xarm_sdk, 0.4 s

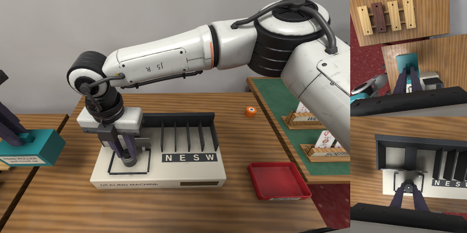R 406 77 123, 0 0 -100, -25 -97 0, 28. L 430 303 226, 0 0 -100, 99 -17 0, 13. Base. Head -11 47. Camera 148 -15 529, 67 -13 -73, -19 -98 0
right.set_servo_cartesian([405.8, 77.4, 122.7, 179.8, 0.1, -14.4])
right.set_gripper_position(184)
left.set_servo_cartesian([430.1, 302.6, 226.4, 179.9, -0.2, 80.1])
left.set_gripper_position(85)
base.move(0.0, 0.0, 0.0)
head.move(-10.9, 46.9)

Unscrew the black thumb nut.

right.set_servo_cartesian([405.8, 77.3, 122.7, 180.1, 0.1, 41.3])
right.set_gripper_position(110)
left.set_servo_cartesian([429.7, 302.5, 226.7, 179.9, -0.2, 80.1])
left.set_gripper_position(0)
base.move(-0.1, 0.0, 0.0)
head.move(-11.0, 46.9)
